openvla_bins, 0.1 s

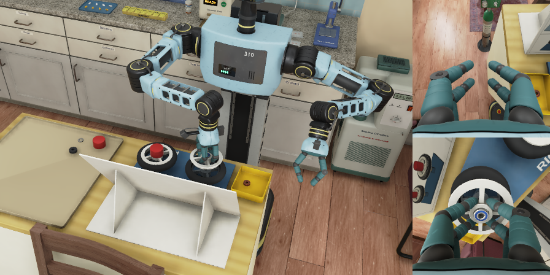R 1 65 1464, -4 76 64, -25 -63 73, 12, tips 21 -13 128, 19 16 130, -19 13 129, -19 -14 130. L 319 133 1370, -24 97 2, -95 -24 22, 24, tips 19 20 130, 19 -21 131, -19 -20 131, -19 20 131. Base. Camera 1112, 4 -76 -64

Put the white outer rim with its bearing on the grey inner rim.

128 130 129 128 128 128 1 128 128 128 128 128 128 128 128 128 128 128 128 128 128 128 128 128 128 55 128 128 128 128 128 128 128 128 128 128 128 128 128 128 128
